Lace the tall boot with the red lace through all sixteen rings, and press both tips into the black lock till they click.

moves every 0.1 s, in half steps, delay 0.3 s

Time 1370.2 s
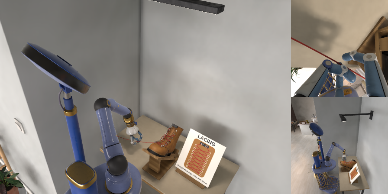C536 R488828561525594477569466436023t500527599i514508634m486508634e441715523

Rt500499499i495497498m505497498
Rt500499499i495497498m505497498
Rt500499499i495497498m505497498
Rt500500499i495497497m505497497
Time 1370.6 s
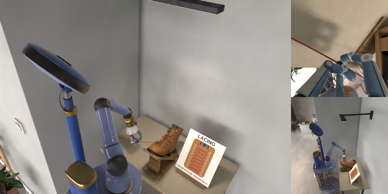C536 R488828561525594477569466436015t500527598i508504632m492505632e441715523

Ri495498497m505497497
Rt500501501i494498497m506498497
hold
Rt500501502
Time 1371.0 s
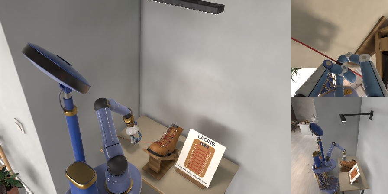C536 R488828561525594477569466436010t500527598i506502631m493502632e441715523

R500498500t500500501i494498496m506498496
R497488503501500503500t500499499
R492474507503500503500t500499499m507499496
R491466509505498504500t500499499i493499496
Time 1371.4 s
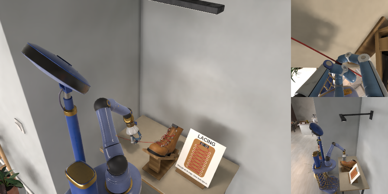C536 R488827561525594477569466436010t500528600i505501632m494501632e441715523

R489464510504498506500t500500499m507499496
R489464510504498506500
R491464511504498506500
R491464511505498504500t500500501
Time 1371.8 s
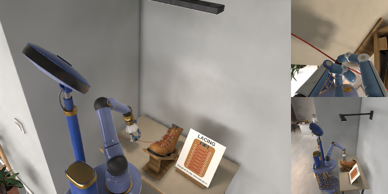C536 R487822563523595479570469436009t500527598i505500631m494501632e442711520

R491464511505500504500t500500502
R489464510506500507500t500501502
R489464510506498507500
R489464510504498506500t500500498
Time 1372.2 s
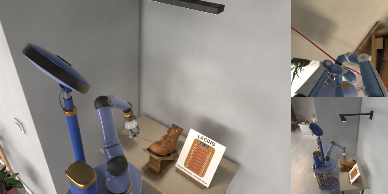C536 R484814565519597483572474436010t500527598i505500631m494501632e444706516

R488464512504498506500t500499499
R487462514504498506500
R485460515504498506500t500499499
R484456517505498504500t500500499
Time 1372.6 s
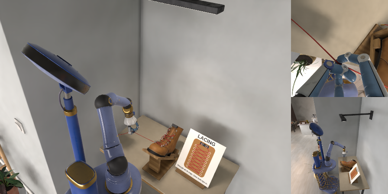C536 R481806568514598487574481436010t500527598i505500631m494500632e446701512

R480452520505498504500t500501500
R480452520504500506500
R480452520504500506500t500500501
R479452521504498506500t500500502
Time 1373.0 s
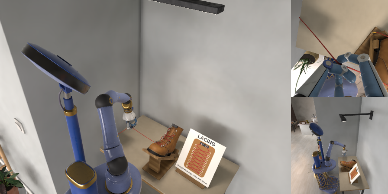C536 R478797571512599490575485436009t500527597i505500631m494500632e447698509

R479452521505498504500
R480452520505498504500t500499498
R480452520504498506500t500499498
R479452521504498506500
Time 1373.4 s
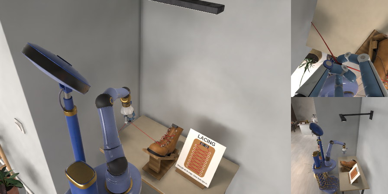C536 R474787575508599493577490436010t500527599i505500631m494500632e448696506

R479452521504500506500t500500499
R480452520504500506500
R480452520505498504500t500500501
R481456518503498503500t500500501
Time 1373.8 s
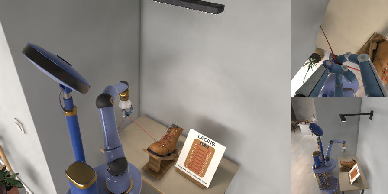C536 R469777580504600497578495437009t500526598i505500631m494500632e449695505

R485464515503498503500t500501502
R491480509t500501502
Rt500501502
hold
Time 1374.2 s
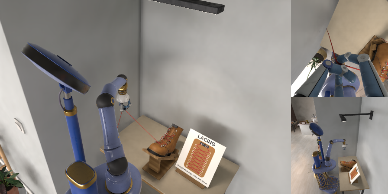C536 R465766584501600500578499438009t500527598i505500631m494500632e450695505

Rt500499498
Rt500499499
Rt500499499
Rt500500499
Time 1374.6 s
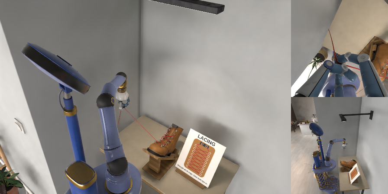C536 R464765585500600500579500438010t500528600i505500631m494500632e450695505

hold
R500492500
R496474500502500501500t500500501
R493458501
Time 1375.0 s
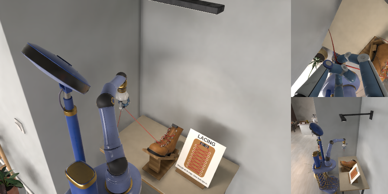C536 R464765585500600500579500438009t500527598i505500631m494500632e450695505

R491446500502500501500t500501502
R490442502504500502500
R488442501t500500498
R489442500503500499500t500499499
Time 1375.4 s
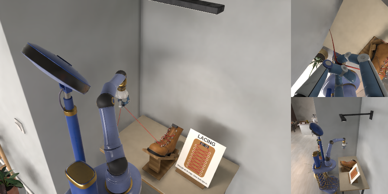C536 R463757585500600501578501438009t500527599i505500631m494500632e450694504

R490442502503500499500
R491442500504500502500t500499499
R491442500506500501500t500500499
R489442500511500500500t500501500
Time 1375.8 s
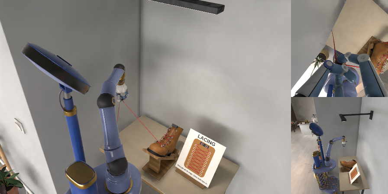C536 R461746585500600504578502438009t500527598i505500631m494500632e451693503

R489440500513500501500e498492484
R491440500514500502500t500500501
R491442500516500503500t500500502
R489442500516500503500
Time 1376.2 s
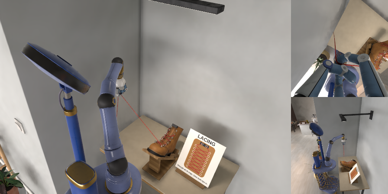C536 R459734585500599510578507438010t500527598i505500631m494500632e452691500

R490440498517500501500t500499498
R491444500515500500500t500499498
R491450500514500502500
R494462499510500502500t500500499
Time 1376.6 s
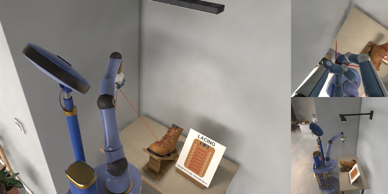C536 R457721585498598522578515440010t500527600i505500631m494500632e453689496

R496480498506500501500
R500494500t500500501
hold
Rt500501502
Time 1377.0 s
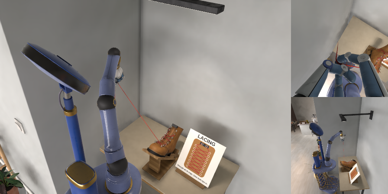C536 R455712585497595530578521441009t500527597i505500631m494500632e453687493

R500500500t500501502
Rt500501502
hold
Rt500499498
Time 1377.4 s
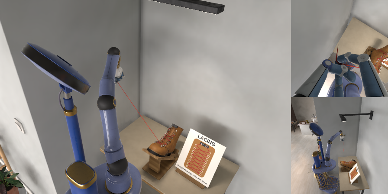C536 R455712586497595531578522441009t500527599i505500631m494500632e454687493

R497496503502500501500t500499499
R492490507506500501500t500499499
R491486509510500502500t500500498
R491486509512500503500t500500499
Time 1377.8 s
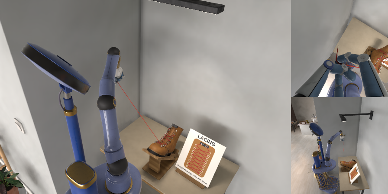C536 R455711586497595532578522441009t500527599i505500631m494500632e453687493

R491486509512500503500
R489484510511500500500t500500501
R489486510511500500500t500501501
R491488511510500502500t500501502
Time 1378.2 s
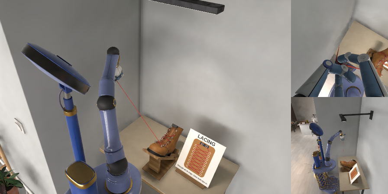C536 R454709588496593538578527443009t500527598i505500631m494501632e454687491

R494490508508500501500
Rt500499499
Rt500499499
hold
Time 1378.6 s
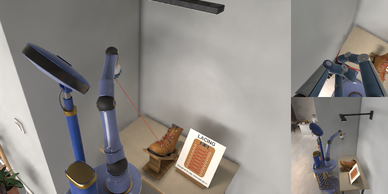C536 R452706590495590544577532445010t500528599i505500631m494501632e453686490

Rt500500499
hold
hold
R501498498t500500501
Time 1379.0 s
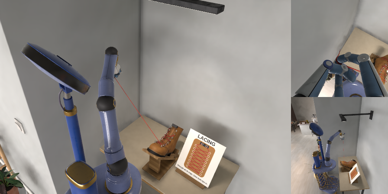C536 R451706591495589545577532445009t500527599i505500631m494501632e453686489

R503490499502500501500
R502482501504500500500t500501502
R504478502506500501500
R504478502506500501500t500500498
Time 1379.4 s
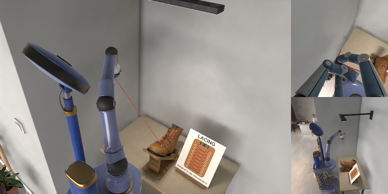C536 R451705590495589545577532445009t500527598i505500631m494501632e454686489

R510478502507500499500t500499499
R516482503507500499500
R524486506510500498500t500499499
R527490508510500498500t500500499
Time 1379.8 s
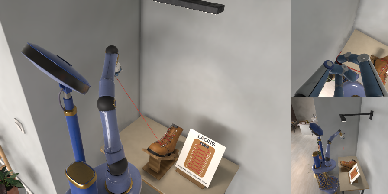C536 R453700591495587550577535447010t500527598i505500631m494501632e454685489

R528490506510502498500t500501500
R530490507510502498500t500500501
R530492507508502497500t500500502
R530494507504502495500t500500502
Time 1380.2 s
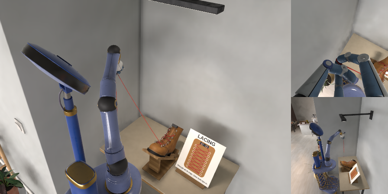C536 R457698592496584555578537449009t500527597i505500631m494500632e456684486

R532496508502500495500
R530498507502500496500t500500498
R530500507502502496500t500499498
R530500507500502496500
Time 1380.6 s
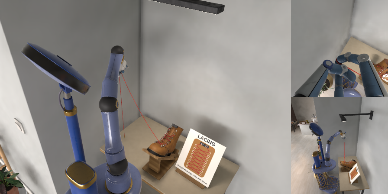C536 R464696594499581559578537450009t500527600i505500631m494500632e458684486

R528504506t500500499
R527508503497500497500
R521512498495502498500t500501500
R512514497494502499500t500500501
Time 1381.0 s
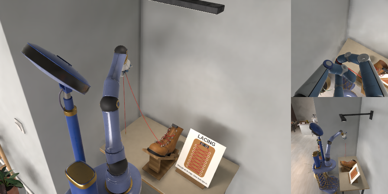C536 R470697595501581559579535449009t500526598i505500631m494500632e459685488

R511518496492500499500t500500502
R511518494492500499500t500500502
R511518496492500499500
R510520493492500499500t500500498
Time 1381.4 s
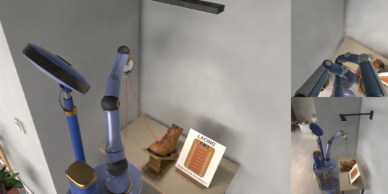C536 R474699595503583556579533448009t500527598i505500631m494500632e459685490

R513524491487500499500t500499498
R519528487484500502500
R523532484480502500500
R524536480478502499500
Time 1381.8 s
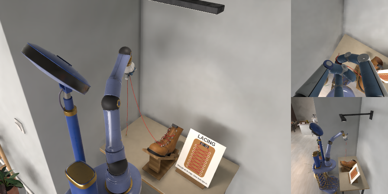C536 R477705593504587549579527445009t500527598i505500631m494500632e459686491

R524536480478500501500t500501500
R524538480478500501500t500501501
R524538480478500501500
R524536480480500500500t500501502
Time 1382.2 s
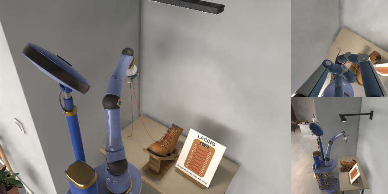C536 R481711590504593538579520442009t500526598i505500631m494500632e461688496

R524538480482500501500e497510516
R523542478484500502500t500499498e498506510
R522546475484500502500t500499499e501502503
R525546474487500501500t500499499
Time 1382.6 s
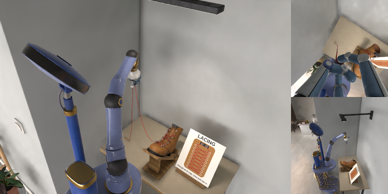C536 R487721585503598522579511439010t500528600i505500631m494500632e461690499

R524544476487500501500t500500499
R524546476487502501500t500500499
R524546476488502501500t500501500
R524544476488500503500t500500501
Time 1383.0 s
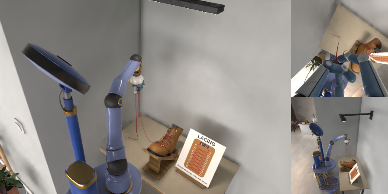C536 R492731579502599511579506439009t500527598i505500631m494500632e462690499

R521540477488500501500t500500502
R516534483491500500500t500500502
R509518489494500499500
R504506495t500500498
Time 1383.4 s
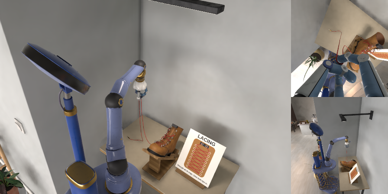C536 R496739574500600504578502438009t500527598i505500631m494500632e463690500

Rt500499498
hold
Rt500500499
hold
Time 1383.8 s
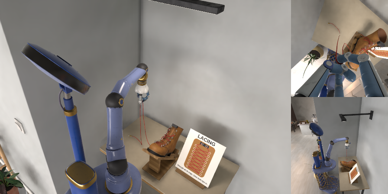C536 R498743573500600500578500438009t500527598i505500631m494500632e463690500

Rt500501500
Rt500500501
Rt500500502
Rt500500502
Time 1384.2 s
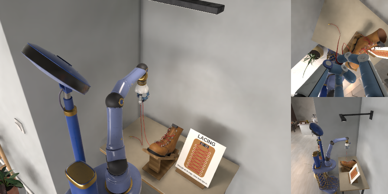C536 R498743573500600500578500438009t500527597i505500631m494500632e463690500

hold
Rt500500498
Rt500499498
hold
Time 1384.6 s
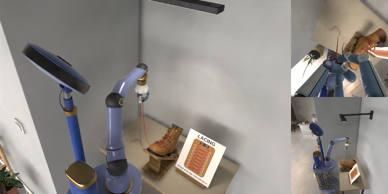C536 R498743573500600500578500438009t500527599i505500631m494500632e463690500

hold
hold
Rt500501500
Rt500501501
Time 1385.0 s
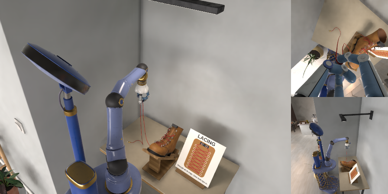C536 R498743573500600500578500438009t500526597i505500631m494500632e463690500

hold
Rt500501502
hold
Rt500500499
